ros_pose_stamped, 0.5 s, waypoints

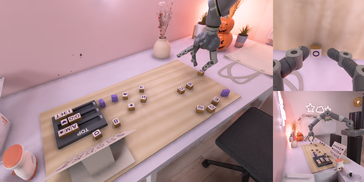R 573 -457 86, 4 -1 -100, 100 -2 4, 33, tips 0 -29 176, 30 125 157, 0 27 179, -30 125 157. Base. Camera 244 214 510, 61 -44 -66, -62 -78 -5
pose: {position: {x: 0.5726, y: -0.4572, z: 0.0855}, orientation: {x: 0.713, y: 0.701, z: 0.011, w: 0.016}}
gripper: {position: 0.0327}
thumb: {thumb_x: 0.0000, thumb_y: -0.0293, thumb_z: 0.1763}
index: {index_x: 0.0303, index_y: 0.1246, index_z: 0.1569}
middle: {middle_x: 0.0000, middle_y: 0.0267, middle_z: 0.1786}
ring: {ring_x: -0.0303, ring_y: 0.1245, ring_z: 0.1567}
base: {forward: 0.0000, left: 0.0000, turn_left: 0.000}

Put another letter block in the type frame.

pose: {position: {x: 0.5674, y: -0.4834, z: 0.0749}, orientation: {x: 0.711, y: 0.703, z: 0.011, w: 0.017}}
gripper: {position: 0.0328}
thumb: {thumb_x: 0.0000, thumb_y: -0.0296, thumb_z: 0.1762}
index: {index_x: 0.0303, index_y: 0.1250, index_z: 0.1569}
middle: {middle_x: 0.0000, middle_y: 0.0268, middle_z: 0.1785}
ring: {ring_x: -0.0303, ring_y: 0.1238, ring_z: 0.1575}
base: {forward: 0.0001, left: 0.0000, turn_left: 0.000}
